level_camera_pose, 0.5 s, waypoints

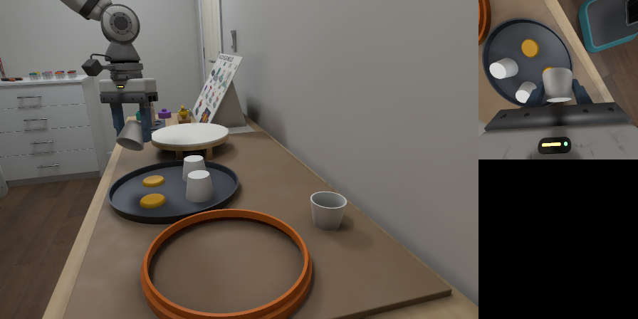R -236 188 646, 0 100 -9, -96 3 29, 55. Camera 316, -1 36 93, 100 3 0
R441547412500600491404503529055

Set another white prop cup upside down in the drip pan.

R449548398523595520427504569053
